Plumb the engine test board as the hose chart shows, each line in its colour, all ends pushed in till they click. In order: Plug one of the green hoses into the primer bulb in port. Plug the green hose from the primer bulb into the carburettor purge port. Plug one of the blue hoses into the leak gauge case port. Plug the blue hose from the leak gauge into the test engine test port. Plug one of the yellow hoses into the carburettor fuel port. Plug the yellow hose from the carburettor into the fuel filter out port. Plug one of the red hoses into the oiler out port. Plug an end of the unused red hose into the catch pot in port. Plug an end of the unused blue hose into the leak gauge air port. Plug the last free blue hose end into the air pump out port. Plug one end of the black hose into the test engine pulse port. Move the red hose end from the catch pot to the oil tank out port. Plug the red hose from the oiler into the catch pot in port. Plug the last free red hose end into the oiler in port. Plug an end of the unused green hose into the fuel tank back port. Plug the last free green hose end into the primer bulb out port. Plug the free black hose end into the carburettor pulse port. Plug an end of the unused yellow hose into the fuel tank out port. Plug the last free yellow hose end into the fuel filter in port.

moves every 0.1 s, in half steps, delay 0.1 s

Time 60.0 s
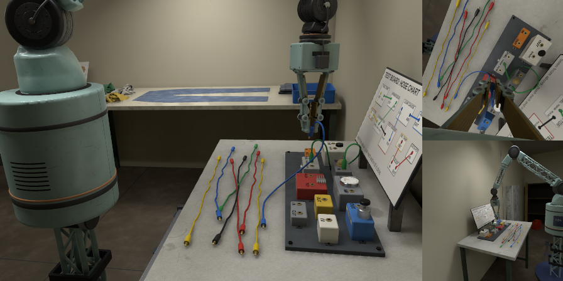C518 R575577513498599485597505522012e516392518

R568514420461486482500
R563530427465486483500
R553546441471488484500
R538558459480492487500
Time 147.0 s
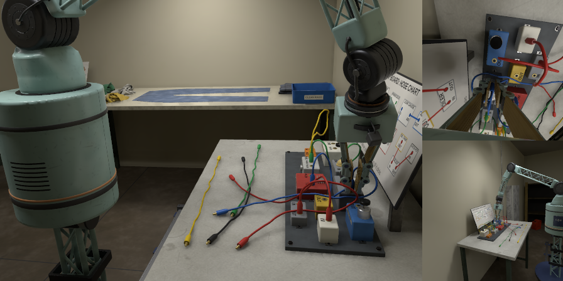C518 R586602465508595531402501521012e526419458

R500520502
R498520502500502498500
hold
hold
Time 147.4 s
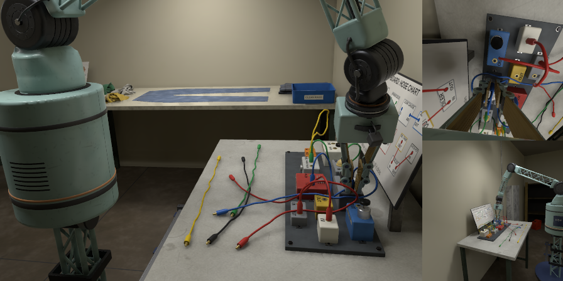C518 R586602465508594533402501520012e526420456

R501506504
R499494504
R501492504
hold
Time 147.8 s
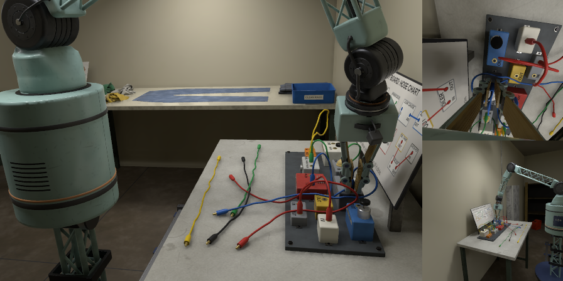C518 R587602465507595531402500520012e526418458

hold
hold
R498498498510500498500
R497502496520500497500
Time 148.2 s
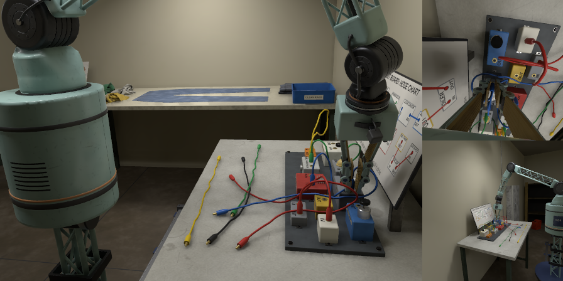C518 R587602465507595531402500520012e526419457

R497506492530500495500
R496508490532500495500
R499514492520500497500
R497520496
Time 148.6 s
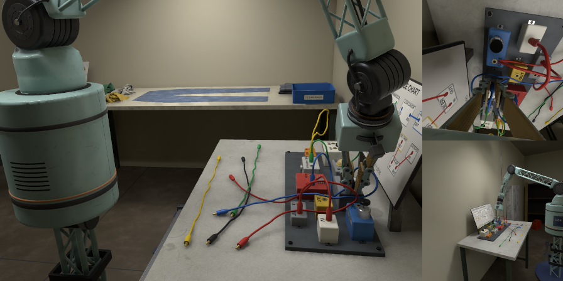C518 R586603464510586550402500520012e525427444

R498520500
hold
hold
R500506498
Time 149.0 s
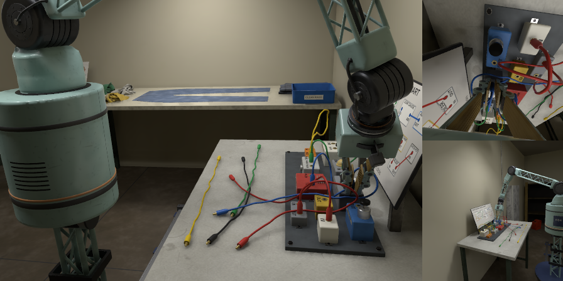C518 R586603464511585551402500520012e526427444

R500496498
R498492498
hold
hold
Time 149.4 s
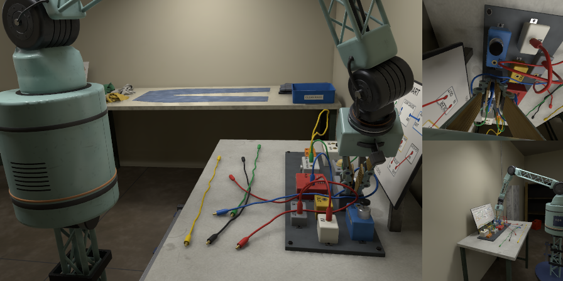C518 R586603464511587549402500520012e525426445

R499494496
hold
R499490496
R497484496
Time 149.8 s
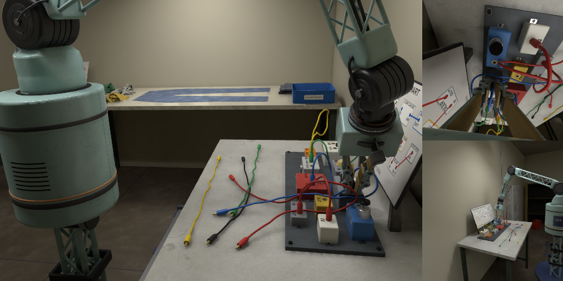C518 R586603464510586550402500520012e525426445

R499478496
R499476496
R499478496
R500484500
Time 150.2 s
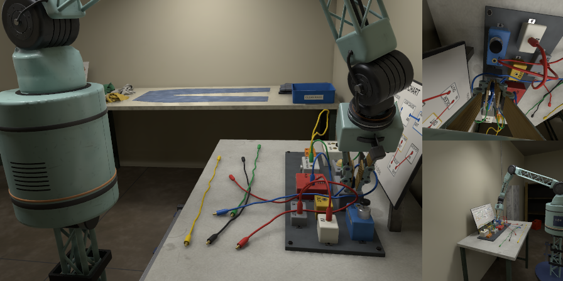C518 R586599464511586549402500520012e524423445

R500486502
R500488500
hold
hold
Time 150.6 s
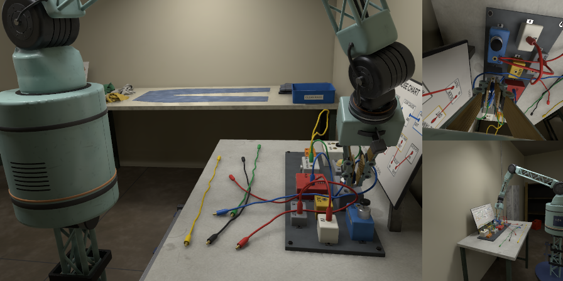C518 R586596464510586549402500520012e523421445

hold
R500490500
R498478500
R498458498
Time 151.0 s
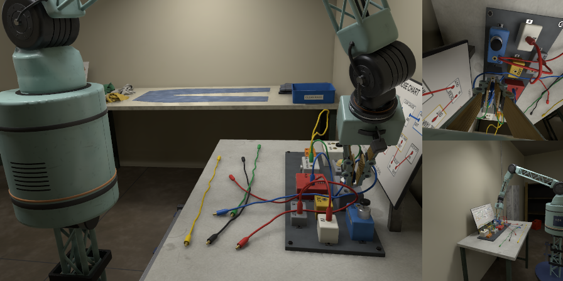C518 R586595464510586550402500520012e522419446

R499440494
R498416486
R497400480502498502500
R495390483
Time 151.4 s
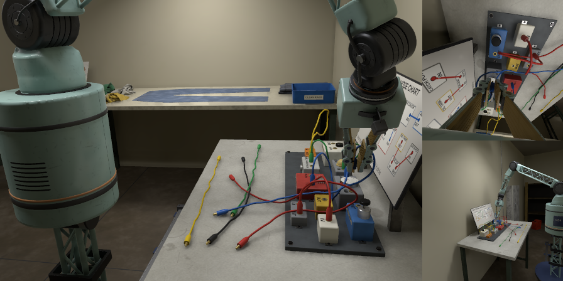C518 R586581462511586549402501521012e516408447

R492390487
R469402483499498504500
R441422473495498507500
R419456464488498514500
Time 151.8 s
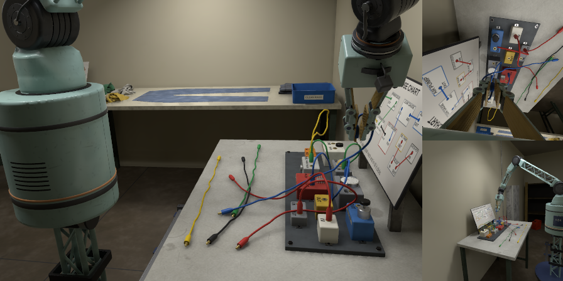C518 R581560458510587548402500520012e504392449

R409484460479498524500
R409504462470498529500
R411508466464496530500
R418508467462496528500
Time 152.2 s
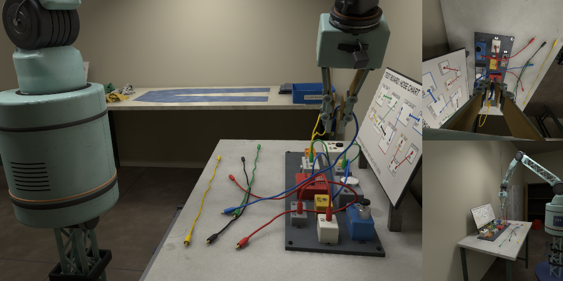C518 R563557450499593536403491521012e498383452

R420510468460496527500
R422510470459496525500
R423508472459496523500
R425508472457496523500
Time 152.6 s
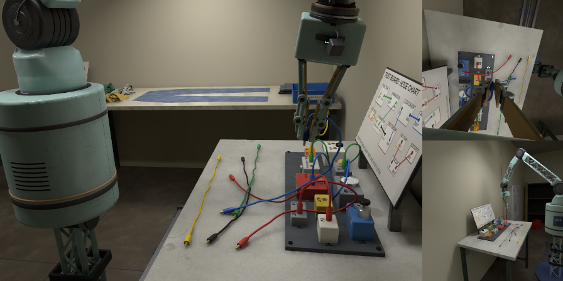C518 R547558444485598512404482523012e497378461

R425510472457496521500
R425510472456496519500
R423510474456494515500
R423510474456494513500
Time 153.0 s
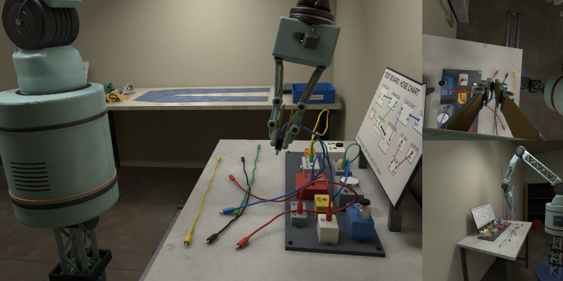C518 R531560438473595486406478527012e498377469

R423512474456494513500
R425514474457494511500
R425516474457492509500
R425520475459492507500
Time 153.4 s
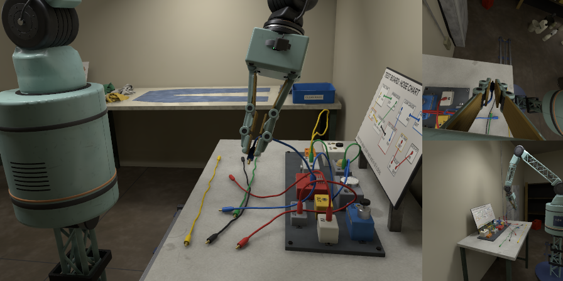C518 R515563433469586459407480530012e503380477

R429530477460492504500
R440546479460492504500
R449560484462492502500
R466570491465490499500
